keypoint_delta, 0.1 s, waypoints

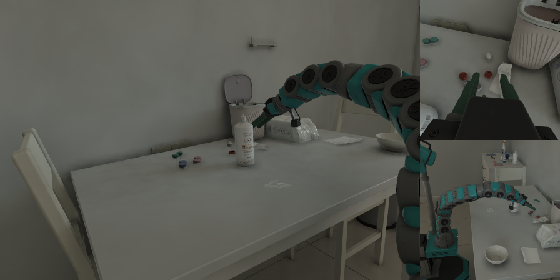R 162 205 1015, -52 60 60, 76 1 65, 40. Camera 1055, -1 24 97, 100 6 0

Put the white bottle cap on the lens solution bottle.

R465515533504501502505501501
